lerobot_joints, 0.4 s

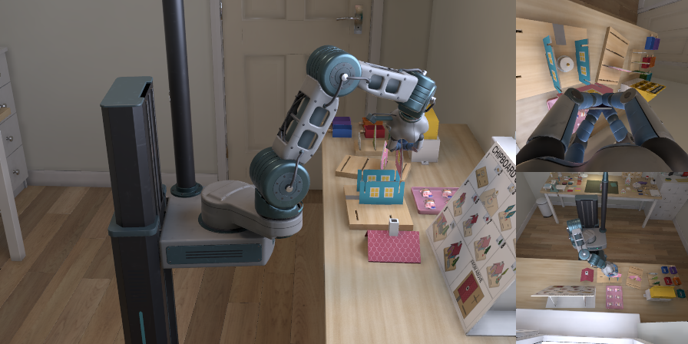R joints 43 -60 21 98 -46 34 13, 540 214 194, 6 64 -77, 75 47 46, 3, tips 0 -11 156, 11 0 156, 0 11 156, -11 0 156. Torso joints 543. Base. Camera 108 -1387 856, 2 91 -42, 100 -3 -2
{"j1.pos": 43.4, "j2.pos": -60.4, "j3.pos": 20.6, "j4.pos": 97.6, "j5.pos": -45.7, "j6.pos": 33.9, "j7.pos": 13.1, "grip.pos": 2, "thumb_x.pos": 0.0, "thumb_y.pos": -10.8, "thumb_z.pos": 155.9, "index_x.pos": 11.0, "index_y.pos": 0.0, "index_z.pos": 156.2, "middle_x.pos": 0.0, "middle_y.pos": 11.0, "middle_z.pos": 156.4, "ring_x.pos": -11.1, "ring_y.pos": 0.0, "ring_z.pos": 156.0, "t1.pos": 542.6, "forward.pos": 0.0, "left.pos": 0.0, "turn_left.pos": 0.0}

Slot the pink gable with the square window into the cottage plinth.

{"j1.pos": 43.6, "j2.pos": -60.3, "j3.pos": 21.0, "j4.pos": 97.9, "j5.pos": -45.9, "j6.pos": 33.7, "j7.pos": 12.2, "grip.pos": 0, "thumb_x.pos": 0.0, "thumb_y.pos": 9.8, "thumb_z.pos": 142.5, "index_x.pos": -20.2, "index_y.pos": 0.0, "index_z.pos": 132.7, "middle_x.pos": 0.0, "middle_y.pos": -20.7, "middle_z.pos": 132.4, "ring_x.pos": 19.6, "ring_y.pos": 0.0, "ring_z.pos": 134.0, "t1.pos": 542.6, "forward.pos": 0.0, "left.pos": 0.0, "turn_left.pos": 0.0}
